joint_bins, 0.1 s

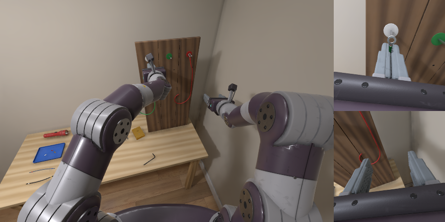R joints 11 6 21 116 -24 -35 -161, 575 -238 466, 94 6 -33, 4 -100 -6, 66. L joints -24 9 38 69 -112 41 -58, 664 69 586, 97 24 -10, 24 -97 -1, 6. Torso joints 789. Base. Camera 25 -2 909, 72 -1 -70, -1 -100 0

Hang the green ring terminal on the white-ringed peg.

128 128 128 128 128 128 128 179 129 132 126 125 129 127 127 0 128 128 128 128
